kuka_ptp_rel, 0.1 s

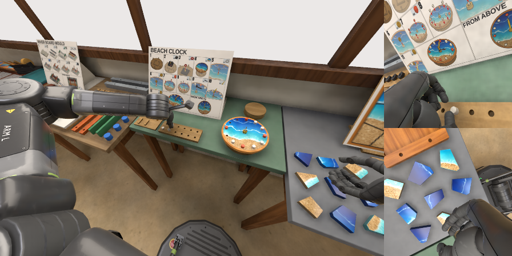R joints 93 74 -70 130 -90 88 31, 435 -271 900, 71 34 -61, -55 -26 -79, 20, tips 15 30 125, 21 65 125, 4 65 125, -13 65 121, -27 67 109. L joints 116 60 -118 122 49 -79 100, 502 305 811, 3 3 -100, -85 -52 -4, 7, tips 17 -31 106, 18 -63 108, 6 -43 74, -10 -41 66, -22 -39 59. Torso joints 175. Base. Camera 158 32 1252, 59 29 -75, 37 -93 -7

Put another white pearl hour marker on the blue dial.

R: PTP_REL {A1 0.01, A2 0.03, A3 0.01, A4 0.05, A5 0.01, A6 0.00, A7 0.01}
R: GRIP(20.6)
L: PTP_REL {A1 -0.77, A2 -0.15, A3 -0.14, A4 -0.24, A5 -0.76, A6 0.36, A7 0.44}
